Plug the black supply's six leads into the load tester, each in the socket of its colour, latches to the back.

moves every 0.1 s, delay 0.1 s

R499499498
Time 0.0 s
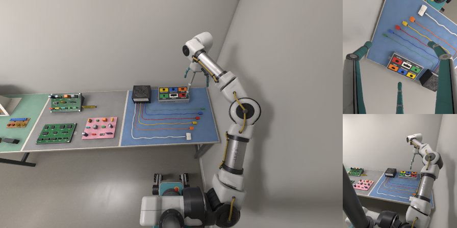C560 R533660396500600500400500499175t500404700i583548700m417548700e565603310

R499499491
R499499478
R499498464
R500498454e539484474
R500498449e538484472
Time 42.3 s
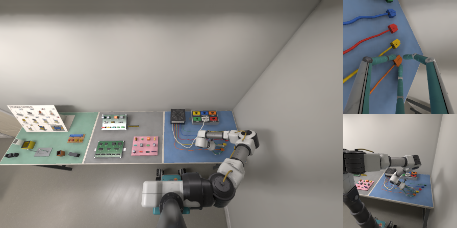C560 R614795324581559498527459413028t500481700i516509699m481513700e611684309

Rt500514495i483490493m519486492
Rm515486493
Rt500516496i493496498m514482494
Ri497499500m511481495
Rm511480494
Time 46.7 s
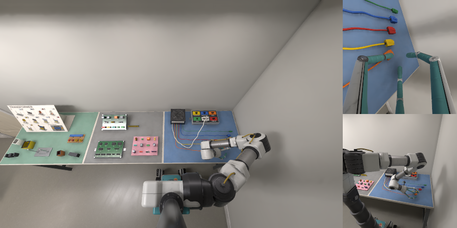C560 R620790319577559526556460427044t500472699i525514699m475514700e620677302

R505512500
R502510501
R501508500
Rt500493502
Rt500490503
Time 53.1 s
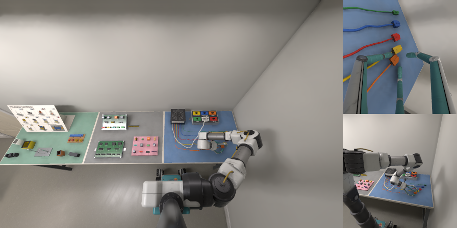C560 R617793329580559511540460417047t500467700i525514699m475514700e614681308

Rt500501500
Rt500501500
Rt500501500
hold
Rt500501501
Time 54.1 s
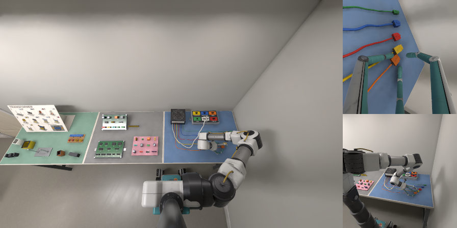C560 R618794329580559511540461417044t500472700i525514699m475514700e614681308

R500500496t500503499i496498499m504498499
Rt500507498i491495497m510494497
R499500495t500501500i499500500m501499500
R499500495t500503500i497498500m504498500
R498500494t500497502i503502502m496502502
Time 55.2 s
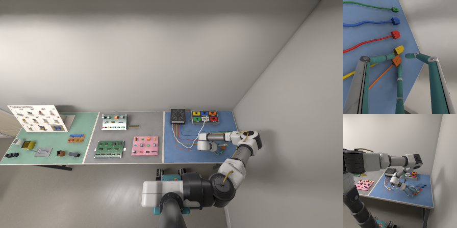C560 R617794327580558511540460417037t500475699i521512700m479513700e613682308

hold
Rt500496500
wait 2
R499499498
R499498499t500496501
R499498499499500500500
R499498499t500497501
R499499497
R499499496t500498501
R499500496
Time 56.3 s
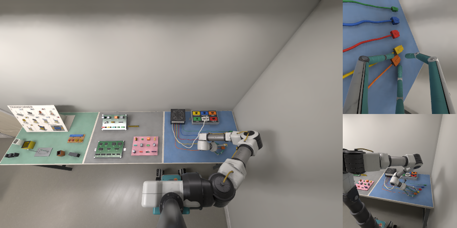C560 R617794327580559510540460418038t500474700i521512700m479513700e614681308

R499501496t500499501
R499502497t500500501
R499503497t500501500
hold
hold
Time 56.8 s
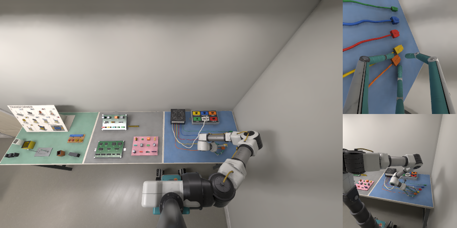C560 R617794326580558511540460417038t500474700i521512700m479513700e614682307

hold
Rt500499500
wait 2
R499499498
R499496499
hold
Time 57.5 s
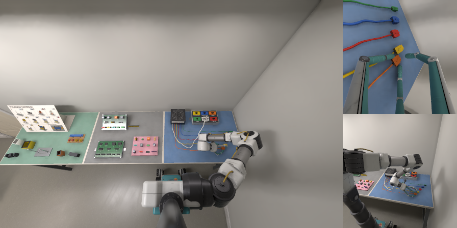C560 R617794326580559511540460417037t500475699i521512700m479513700e614682307

R500497499
R500498496e500498501
R500499492
R499499490t500501500
R499500489
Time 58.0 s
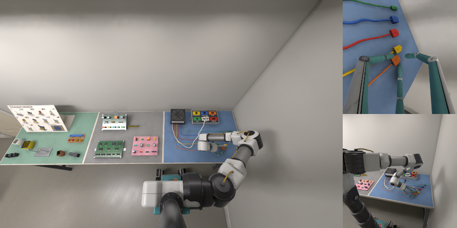C560 R617794325580559510540460418038t500474700i521512700m479513700e614681308

R499500492
R500501495
R499502499
R499502500
hold
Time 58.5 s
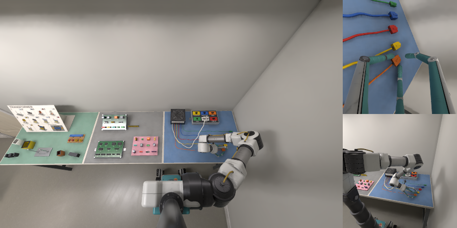C560 R617794323580559510540460418037t500476700i521512700m479513700e614682307

hold
Rt500498500
Rt500497500m499499500
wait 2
Rt500497501
Rt500496501
hold
Rm498499500
Rt500503501i495497500m504497500
R498500499t500510501i490494500m509494500
R498501499t500503500i495497499m505497499
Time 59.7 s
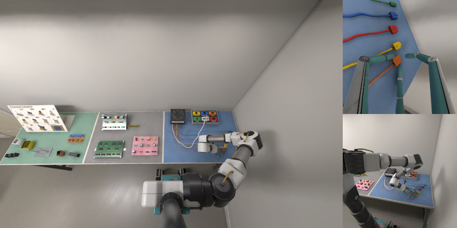C560 R617795323580558510540460418032t500478700i519511700m480511700e614682307

Rt500506497i492495496m510493496
R498500498t500509495i489493494m516488492
Rt500511496i489493495m516487493
R498499499i494497498m512487495
Rt500506499i504502503m503488499
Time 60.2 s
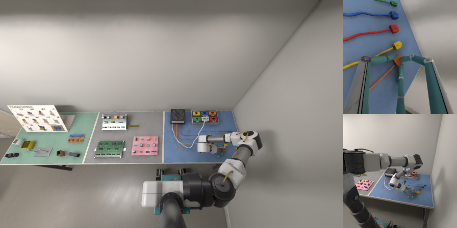C560 R617795323580559510540460418015t500481698i503502694m488513698e613682307

Rt500505499i507504503m500489499
Rt500506499
R499497499t500505499m504490497
R499495499m506490497
R499490499
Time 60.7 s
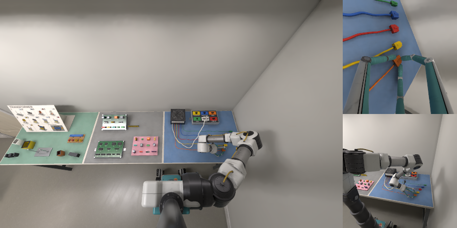C560 R617795323580559510540459418022t500480699i510505697m482511699e614682307

R499486499
R499482499
R499478499
R499480500
R499486499
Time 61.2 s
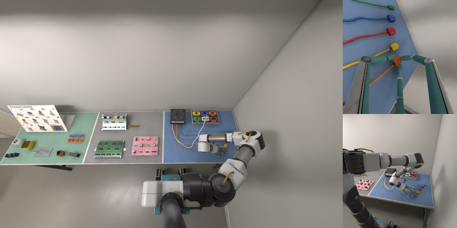C560 R617789323580559510540460418022t500480699i510505697m482511699e616679306

hold
hold
hold
hold
R498492509498496501500
R497484521496492504500
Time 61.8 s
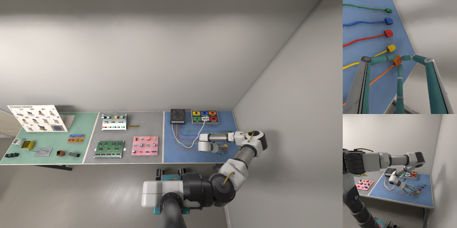C560 R617786323580559510540459418022t500480699i510505697m482511699e617676306

R496474535493487506500
R496468543491484508500
R495465548490482509500
R495464549490482509500
R495467550490481509500e517474479
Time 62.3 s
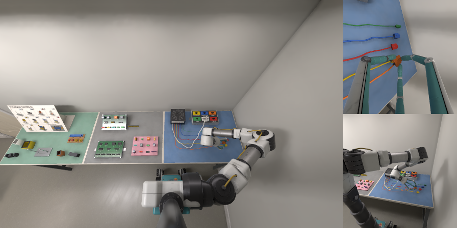C560 R615777337572567517557456431022t500480699i510505697m482511699e622665303

R495471549490481509500e516480479
R495477548490480509500e512485483
R496483548490481509500e506485492
R496489547490481509500
R495493547490481509500
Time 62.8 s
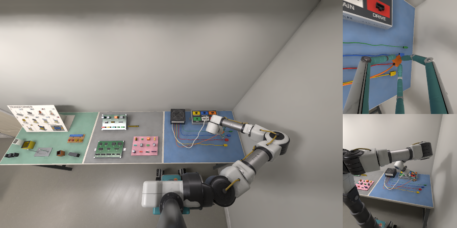C560 R612767359556579524579456457022t500480699i510505697m482511699e626656297

R495496546490480509500
R496497545490480509500
R496497545490481509500
R495497546491481510500
R495498546491481510500
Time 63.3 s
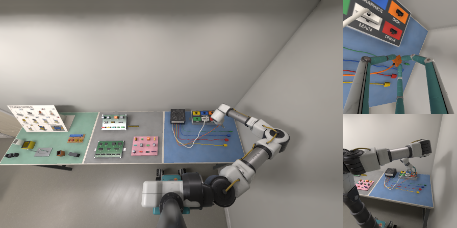C560 R609766381536590523593465491022t500480699i510505697m482511699e623654301

R495498546491480510500
R495498546491480509500
R495498546490480509500i499500500m508491497
R495499546490481509500t500505499
R495499544490481509500
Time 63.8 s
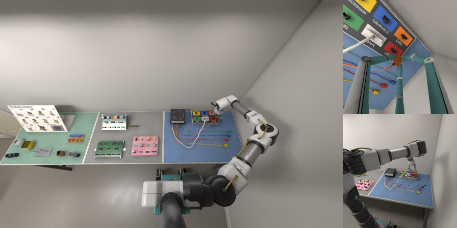C560 R606767401517597516595479522022t500480699i509505697m482511699e614659312

R495502537492483508500
R496506528493485507500i501500501m507492497
R498511518494487506500
R499514511495488505500
R499517505497492503500
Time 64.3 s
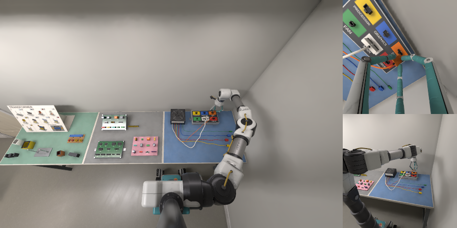C560 R604770414503600506589495545022t500479699i510506697m483510699e596671324

R499516500499495502500
R499511498500498500500
hold
hold
hold
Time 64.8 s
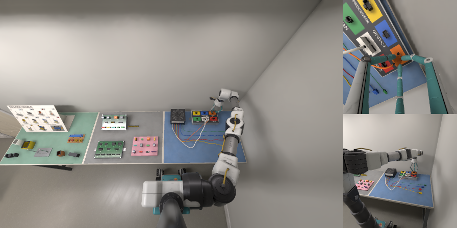C560 R604776415500600504586498551022t500479699i510506698m483510699e591676327

hold
hold
hold
hold
hold
hold
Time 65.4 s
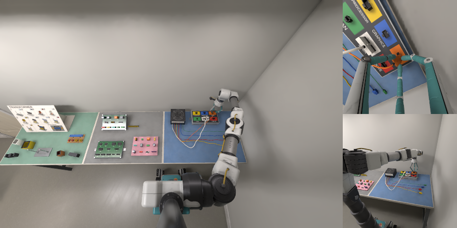C560 R604776415500600504586498551022t500479699i510506698m483510699e591676327

R498497497
R498497496
R497496495
R498497495
R498497496
hold
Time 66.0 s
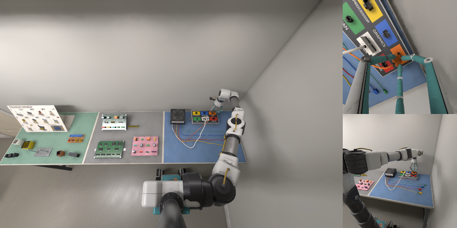C560 R604775415500600504586498550022t500479699i510506698m483510699e592675326

hold
R498499497499500503500
R498502496498500505500
R499504495
R499506495
R499504495
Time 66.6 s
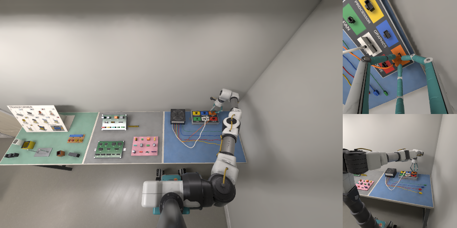C560 R604777415496600502586502550022t500479699i510506698m483510699e587679328

R498504495
R498503494500500500500
R497501496t500509498i497498499m508490497e487516499
R498500498501500500500t500510497i495497498m510489496e497509497
R498498500502500499500t500511497i494497497m512488495e508501496
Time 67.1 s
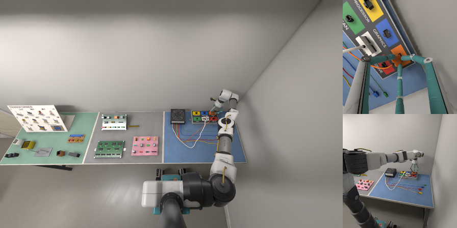C560 R604779415495600502586503551020t500479699i508504697m483509699e581683330

R498496502504500500500t500513496i494497497m514488494e516494495
R498497501t500515496i495497498m516488494e517489495
R498497500504500500500e517493495
R498497500503500500500t500513496m515486494e512493495
R498497501504500500500e512496495
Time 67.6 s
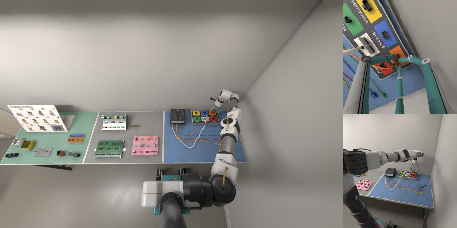C560 R604778417496600505586501551014t500480699i501500694m483510699e588679328

R498497501504500500500e510497496
R498498501504500500500e508499496
R498498501e505499496
R498498501503500500500e504500497
R498498501504500500500
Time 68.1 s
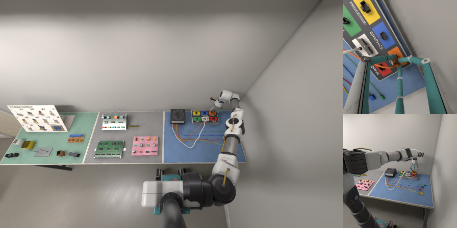C560 R604777418496599510586499551014t500480699i501500694m483510699e592676326

R498498501
R499499501503500500500
hold
R498499500502500500500
hold
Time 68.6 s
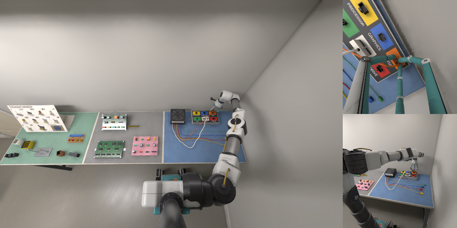C560 R604778419496599513586497551014t500480699i501500694m483510699e594675325

hold
hold
Rm514484494
hold
R499500497500501500500
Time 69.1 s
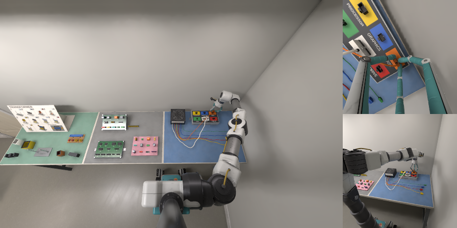C560 R604778419496599514586497551014t500480699i501500694m483510699e595675325

R499502497500502500500
R499503497500503500500
R500504496501503500500
R500504496
hold
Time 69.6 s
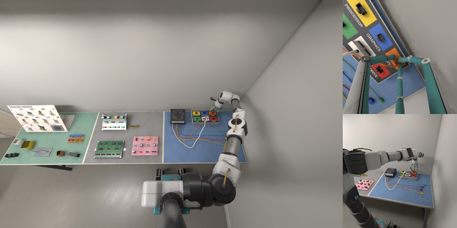C560 R605778419496599514588497548014t500480698i501500694m483510699e596675325

R499503497
hold
hold
hold
R500506497500501500500
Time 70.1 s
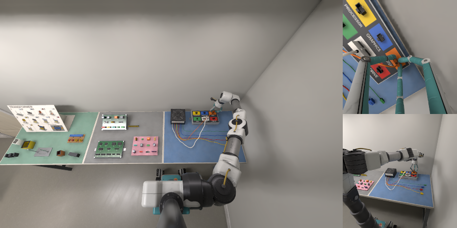C560 R605778419496599514588497548014t500480698i501500694m483510699e596675325

R500508496500502500500
R500508496
Rt501512497i499500499m512483494
hold
R500506496
hold
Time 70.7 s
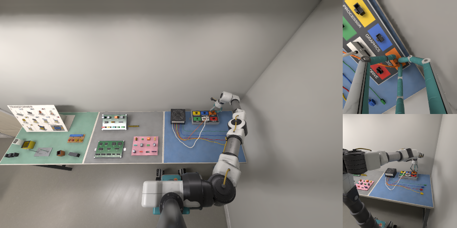C560 R605779420496599515589497546014t500480698i501500693m484510698e596676325

hold
R500508495t501514497i497499499m512482494
R500510495499501499500i496498499
Rt501514496
R500509495t501515496m512482494
hold
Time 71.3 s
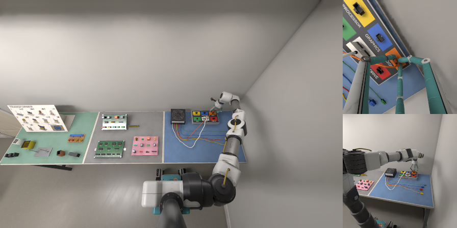C560 R605780420496599514589497545014t500479699i500500693m485510698e595677326

hold
Rt501515496m511481494
hold
hold
R501507495
R501508495t501515496i497499498m510481495
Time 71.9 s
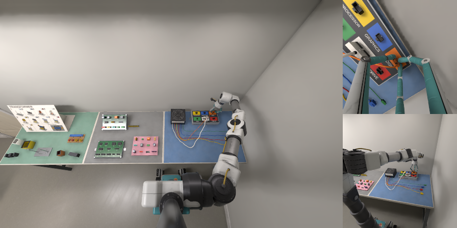C560 R605780419496599514589497545014t500479699i501500693m485510698e595677325

hold
hold
R500504496500498499500
R499501497500496499500
R498498498500495500500
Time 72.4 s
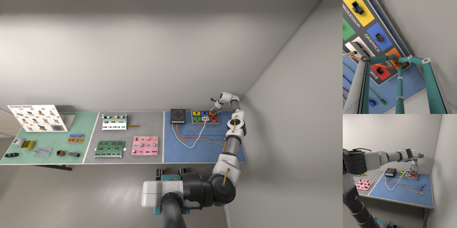C560 R605780419496599514589497546014t500479699i501500693m484510698e595677325

R498495499500495500500
hold
hold
R498497498500499500500t501511497i505502502m508489496
Rt501511497
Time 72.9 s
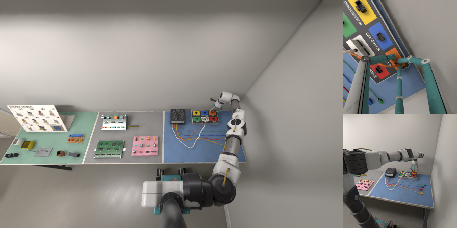C560 R604780419496599514586497550015t500479699i500499692m482508699e594676325

Rt501510498i508505504m507492498
Rt501508498i506504503m506493498
hold
hold
R498496497
hold
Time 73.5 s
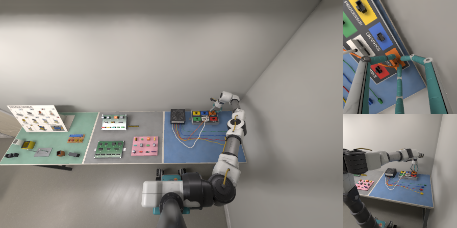C560 R604780419495599513586497551021t500479699i508504696m482509699e594676325

hold
R498496498t501509498i498499500m509491497
Rt501511497i496498499m511490496
Rt501512497i495497498m514489495
Rt501514496i494497497m516488494
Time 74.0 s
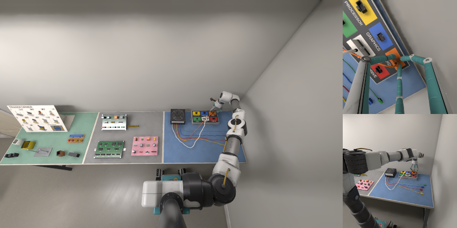C560 R604779419496599513586497551020t500479699i506504696m482509699e594676325

Rt501515495i494497497m518487493
Rt501516495i495497498m518486493
hold
R499497498t500507498i501500500m509492497
R498499498t500499500i502501501m500499500
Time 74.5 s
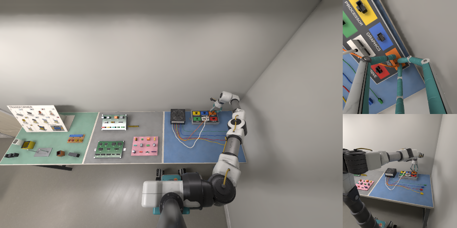C560 R604779419495599513586497551015t500480699i499499693m483510699e594676325

R498500499t500499500i503502501m499500500
Rt500499500i503502501m499501500
R498500499t500499500i503502500m499501500
Rt500497500i503502500m498501500
R498492498t500493500i513508503m494503500
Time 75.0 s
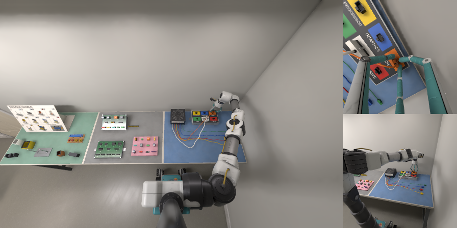C560 R604780420495599514586497551020t500477699i503502694m480511700e593677325

R498481497i516509505m496502500
R498469497501501500500t500498500i514508504m499501500
R499461497501503499500t500502500i508505503
R499454497501507498500i504502501
R498447497501513497500i503501501
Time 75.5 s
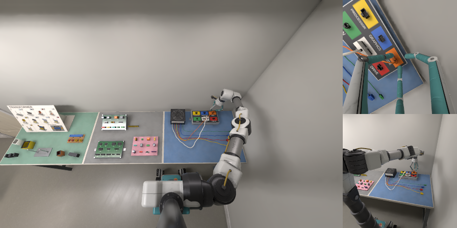C560 R604768420497599515588496548039t500473699i521512699m477513700e599667323

R500448494502518496500t500505500i497498500m505497500
R503456488502521496500
R509472481502522496500t500505500i496498500
R513486475502522496500t500504499i495497499m505497498
R515496472503522496500t500501500i499500500m501500500e522491480
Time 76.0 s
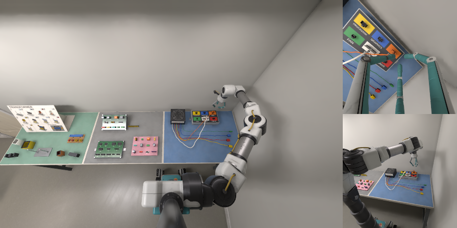C560 R607753416506598517597490523029t500479699i518510699m482510700e607653319

R516501471503522496500e521497480
R517501471503522495500m498501501e518500483
R517502471502523495500e515499483
R516502471502523495500e513501486
R516502471502522496500e513503486
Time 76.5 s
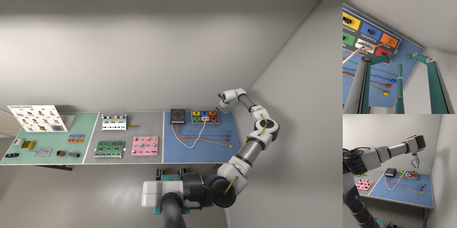C560 R616754403520596517598482487028t500479699i517510699m483510700e616649309

R516501471502522496500
R517501470502522495500
R517502471503522495500e510503488
R516502471503522495500e510506488
R516502471503522495500e509506489
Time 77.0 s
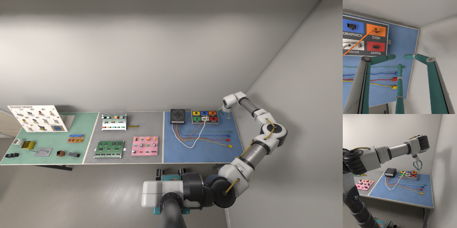C560 R624755391531594513587477456028t500479699i517510699m482510700e622649303

R516501471502522495500e507504491
R516503471502523495500
R515506472502523496500
R514511474503522496500
R514517476502521495500
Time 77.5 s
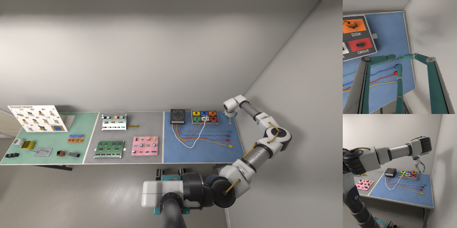C560 R632758379540592504566475429028t500479699i517510699m482510700e624651299

R511525480502520495500
R509533483502520495500
R507540485502520496500
R506544486503519496500
R505543488503517496500
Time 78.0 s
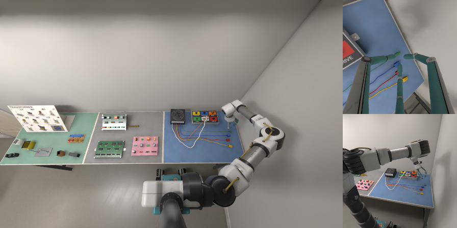C560 R637771372545589495542473413028t500479699i517510699m482510700e622655302

R504537490502515497500
R503526492501511498500
R501514495501506499500
hold
hold
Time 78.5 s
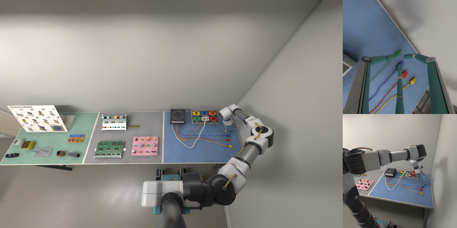C560 R639784368547588489525474407028t500479699i517510699m482510700e618664307

hold
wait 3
R499498500
hold
hold
hold
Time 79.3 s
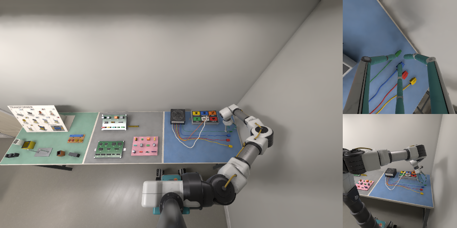C560 R639784369547588489526474407028t500479699i517510699m482510700e618664307

R499499499
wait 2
R504506498500501496500
R509513497500501493500
R511520497500501492500e488521510
R510520498500501493500e489523507
R507519497e490522507
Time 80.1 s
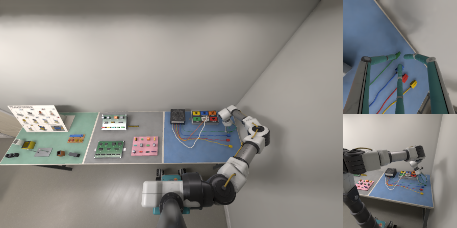C560 R642789368553584488523473407028t500479699i517510699m482510700e614669310

R505516497
R503513499
R501510499
R500505499
hold
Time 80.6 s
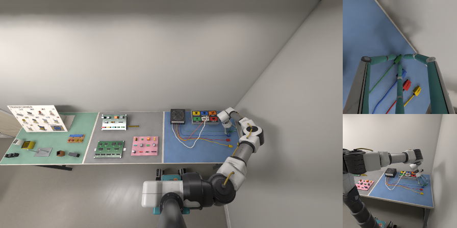C560 R645795368555583488522472406028t500480699i517510699m483510700e612673311

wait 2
Rm499499500
hold
Rt500498501
Rm498499500
hold
Rt500497501
R499501497500497500500t500503501i496498501m503497501
R498501497499490500500
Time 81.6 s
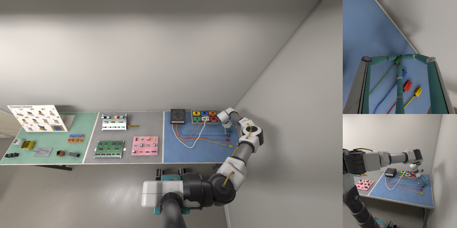C560 R645795369555583488522473406027t500481699i517510699m483510699e612673312

R497501496499485500500t500504500i496497500m504497500
R497501496499484500500t500505500i495497499m504497500
R497500497500487500500t500504500i495497499m504497500
Rt500499500m500499500
R498500498t500501500m502497499
